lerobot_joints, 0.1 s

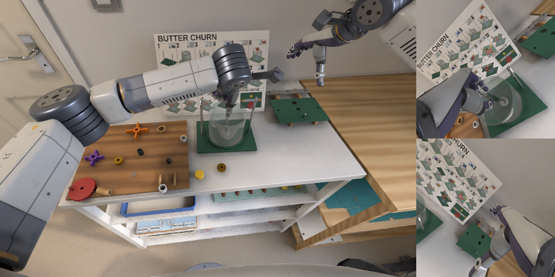R joints 83 63 -63 97 74 -77 24, 603 -348 232, 0 0 -100, 99 12 0, 96, tips 15 -33 110, 21 126 111, 4 126 112, -12 126 109, -30 122 88. L joints 83 3 -80 88 46 -90 75, 562 -118 141, 0 -1 -100, -99 11 0, 12, tips 15 -27 124, 15 -66 126, 7 -43 74, -10 -41 66, -21 -39 59. Torso joints 644. Base. Head -6 51. Camera 126 -8 530, 63 -7 -77, -11 -99 0
{"right_j1.pos": 82.6, "right_j2.pos": 63.2, "right_j3.pos": -62.5, "right_j4.pos": 97.0, "right_j5.pos": 73.6, "right_j6.pos": -77.5, "right_j7.pos": 24.5, "right_grip.pos": 100, "right_thumb_x.pos": 15.0, "right_thumb_y.pos": -32.7, "right_thumb_z.pos": 110.2, "right_index_x.pos": 21.1, "right_index_y.pos": 125.5, "right_index_z.pos": 111.0, "right_middle_x.pos": 4.0, "right_middle_y.pos": 126.1, "right_middle_z.pos": 112.2, "right_ring_x.pos": -12.4, "right_ring_y.pos": 126.0, "right_ring_z.pos": 108.6, "right_little_x.pos": -29.5, "right_little_y.pos": 121.6, "right_little_z.pos": 87.6, "left_j1.pos": 82.7, "left_j2.pos": 2.7, "left_j3.pos": -79.7, "left_j4.pos": 88.3, "left_j5.pos": 46.3, "left_j6.pos": -90.4, "left_j7.pos": 74.9, "left_grip.pos": 13, "left_thumb_x.pos": 15.5, "left_thumb_y.pos": -27.3, "left_thumb_z.pos": 124.3, "left_index_x.pos": 15.5, "left_index_y.pos": -65.7, "left_index_z.pos": 125.6, "left_middle_x.pos": 6.5, "left_middle_y.pos": -43.5, "left_middle_z.pos": 74.0, "left_ring_x.pos": -9.9, "left_ring_y.pos": -40.7, "left_ring_z.pos": 65.6, "left_little_x.pos": -21.3, "left_little_y.pos": -39.3, "left_little_z.pos": 59.2, "t1.pos": 644.0, "forward.pos": 0.0, "left.pos": 0.0, "turn_left.pos": 0.0, "pan.pos": -6.2, "tilt.pos": 50.6}

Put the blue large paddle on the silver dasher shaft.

{"right_j1.pos": 82.6, "right_j2.pos": 63.2, "right_j3.pos": -62.5, "right_j4.pos": 97.0, "right_j5.pos": 73.6, "right_j6.pos": -77.5, "right_j7.pos": 24.5, "right_grip.pos": 100, "right_thumb_x.pos": 15.0, "right_thumb_y.pos": -32.7, "right_thumb_z.pos": 110.2, "right_index_x.pos": 21.3, "right_index_y.pos": 125.7, "right_index_z.pos": 110.6, "right_middle_x.pos": 4.1, "right_middle_y.pos": 126.7, "right_middle_z.pos": 111.6, "right_ring_x.pos": -12.4, "right_ring_y.pos": 126.1, "right_ring_z.pos": 108.6, "right_little_x.pos": -29.2, "right_little_y.pos": 122.0, "right_little_z.pos": 87.5, "left_j1.pos": 83.0, "left_j2.pos": 2.7, "left_j3.pos": -79.4, "left_j4.pos": 88.3, "left_j5.pos": 46.6, "left_j6.pos": -90.6, "left_j7.pos": 74.8, "left_grip.pos": 13, "left_thumb_x.pos": 15.6, "left_thumb_y.pos": -27.4, "left_thumb_z.pos": 124.3, "left_index_x.pos": 15.3, "left_index_y.pos": -65.5, "left_index_z.pos": 125.6, "left_middle_x.pos": 6.4, "left_middle_y.pos": -43.0, "left_middle_z.pos": 73.5, "left_ring_x.pos": -9.9, "left_ring_y.pos": -39.8, "left_ring_z.pos": 65.7, "left_little_x.pos": -20.9, "left_little_y.pos": -39.4, "left_little_z.pos": 59.6, "t1.pos": 644.1, "forward.pos": 0.0, "left.pos": 0.0, "turn_left.pos": 0.0, "pan.pos": -6.2, "tilt.pos": 50.6}
